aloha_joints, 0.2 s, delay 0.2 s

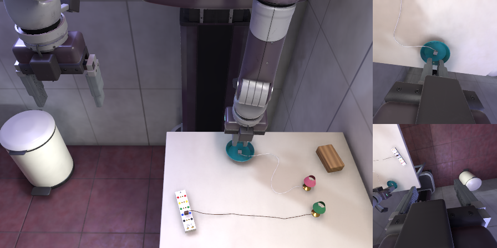R joints 15 28 18 91 0 44 -16, 471 -303 303, 0 0 -100, 0 -100 0, 94. L joints -23 60 27 84 12 18 10, 361 43 40, -19 1 -98, -4 -100 0, 16. Torso joints 850. Camera 879 -89 703, -65 -1 -76, -1 100 -1
[-0.409, 1.054, 0.479, 1.466, 0.203, 0.322, 0.166, 0.17, 0.270, 0.487, 0.312, 1.582, 0.001, 0.761, -0.271, 1.00, 0.850]

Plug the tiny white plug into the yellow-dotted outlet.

[-0.401, 1.084, 0.479, 1.440, 0.208, 0.320, 0.138, 0.17, 0.271, 0.487, 0.312, 1.582, 0.001, 0.761, -0.271, 1.00, 0.850]
